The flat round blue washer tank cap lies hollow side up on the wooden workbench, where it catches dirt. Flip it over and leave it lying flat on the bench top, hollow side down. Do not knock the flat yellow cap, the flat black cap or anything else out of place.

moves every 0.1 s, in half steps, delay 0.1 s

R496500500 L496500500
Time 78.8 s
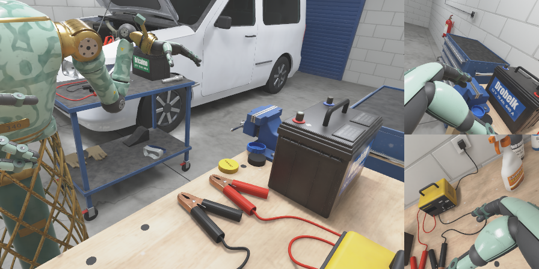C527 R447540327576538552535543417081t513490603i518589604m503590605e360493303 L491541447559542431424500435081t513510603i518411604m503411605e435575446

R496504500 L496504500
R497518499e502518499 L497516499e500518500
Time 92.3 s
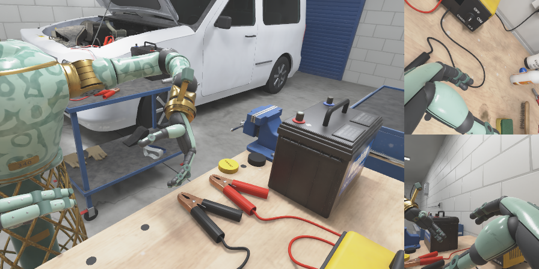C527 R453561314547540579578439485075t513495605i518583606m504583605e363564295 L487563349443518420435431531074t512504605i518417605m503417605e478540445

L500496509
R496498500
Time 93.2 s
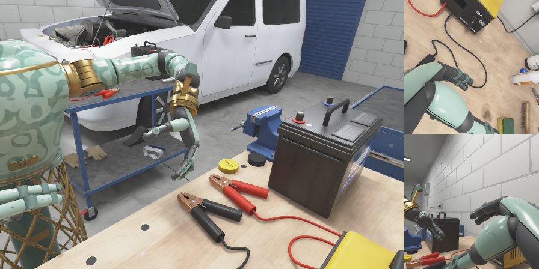C527 R451560313547540579578439485075t513495605i518583606m504583605e360563295 L488562352443518420435431531074t512504605i518417605m503417605e477542447

hold
hold
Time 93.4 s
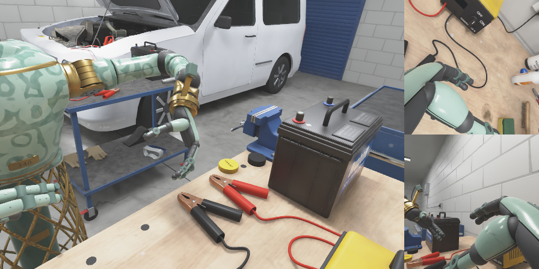C527 R450560314547540579578439485075t513495605i518583606m504583605e360563295 L488562352443518420435431531074t512504605i518417605m503417605e477542447

hold
hold
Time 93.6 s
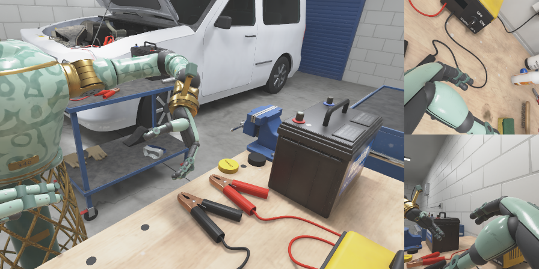C527 R451560314547540579578439485075t513495605i518583606m504583605e360563295 L488562352443518420435431531074t512504605i518417605m503417605e477542447

hold
hold
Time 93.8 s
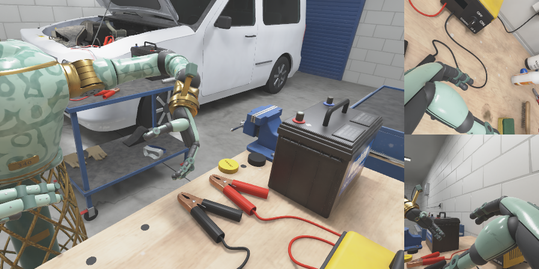C527 R451560314547540579578439485075t513495605i518583606m504583605e360563295 L488562352443518420435431531074t512504605i518417605m503417605e477542447

hold
hold
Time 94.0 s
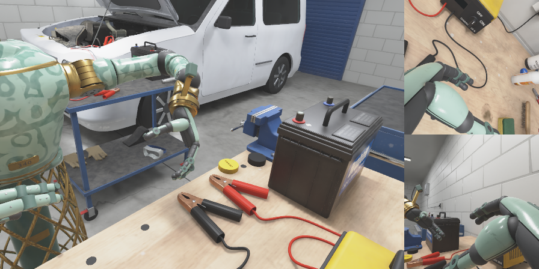C527 R451560314547540579578439485075t513495605i518583606m504583605e360563295 L488562352443518420435431531074t512504605i518417605m503417605e477542447

done
